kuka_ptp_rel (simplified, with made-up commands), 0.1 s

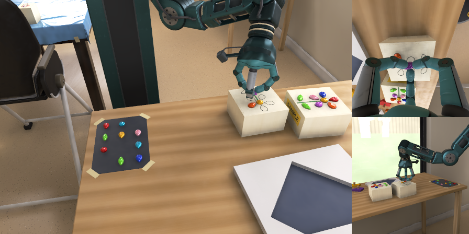R joints -44 32 80 -43 -101 -109, 478 278 854, 4 -1 -100, -78 63 -4, 13, tips 0 -15 136, 12 7 136, -13 7 136. Torso joints 655. Base. Camera 1018 -75 1299, -74 18 -64, 28 96 -5

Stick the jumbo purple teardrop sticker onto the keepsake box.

PTP_REL {A1 -0.03, A2 -0.25, A3 -0.61, A4 0.08, A5 0.61, A6 0.61}
GRIP(0.0)
